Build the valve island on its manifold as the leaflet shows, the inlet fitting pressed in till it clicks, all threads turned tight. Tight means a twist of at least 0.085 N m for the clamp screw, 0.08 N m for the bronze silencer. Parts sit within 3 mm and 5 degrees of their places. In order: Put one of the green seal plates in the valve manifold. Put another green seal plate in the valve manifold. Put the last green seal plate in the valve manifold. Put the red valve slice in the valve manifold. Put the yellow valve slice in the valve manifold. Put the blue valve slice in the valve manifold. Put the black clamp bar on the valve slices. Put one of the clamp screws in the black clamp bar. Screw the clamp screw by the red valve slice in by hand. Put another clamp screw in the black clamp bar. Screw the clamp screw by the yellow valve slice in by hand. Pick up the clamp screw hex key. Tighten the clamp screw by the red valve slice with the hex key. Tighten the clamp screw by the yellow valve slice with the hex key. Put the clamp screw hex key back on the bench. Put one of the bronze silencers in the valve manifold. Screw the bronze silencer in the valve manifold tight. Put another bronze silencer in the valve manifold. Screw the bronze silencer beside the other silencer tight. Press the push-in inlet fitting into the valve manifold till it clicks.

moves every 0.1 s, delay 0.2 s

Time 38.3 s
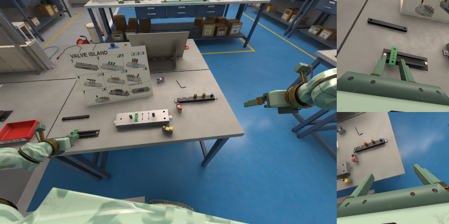C551 R589592332497584554600500505110e631553242 L378644326493571570599499512018e362543255

hold
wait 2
L500492499
L500478499
L502464500
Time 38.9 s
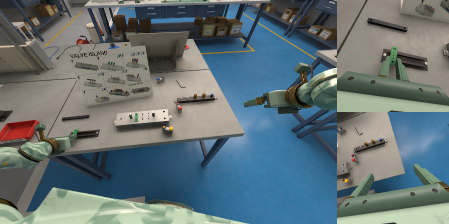C551 R589592332497584554600500505110e631553242 L378641326493571570599499512017e362542255

L505456502e497470483
L517460505e499479488
L535470511
L549483514
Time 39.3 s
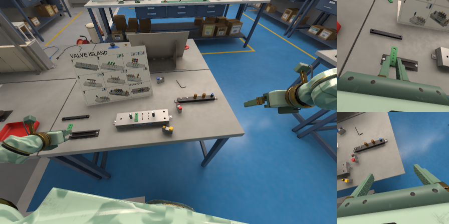C551 R589592331497584554600500505110e631553242 L383625327492571570599499512017e361531250

L557492517
L559498518
L561500518
L561499518501500500500
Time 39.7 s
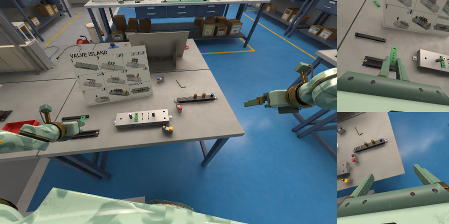C551 R589592331497584554600500505110e631553242 L403622333493571570599499511017e362541257

L561499517
L560499517e528544537
L560499517e534541539
L561499518
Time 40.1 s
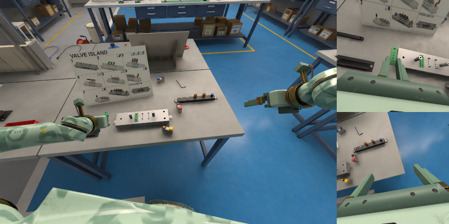C551 R589592331497584554600500505110e631553242 L428622340493571570599499511017e371561271

L561500517
L558502516
L552507514
L538513510
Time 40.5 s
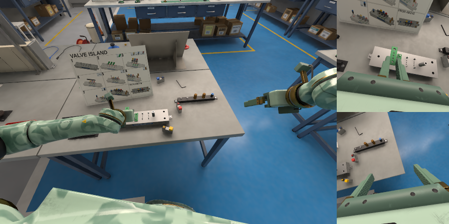C551 R589592331497584554600500505110e631553242 L456622348492571570599499512017e389576285

L518518505
L505517501
hold
L499502499
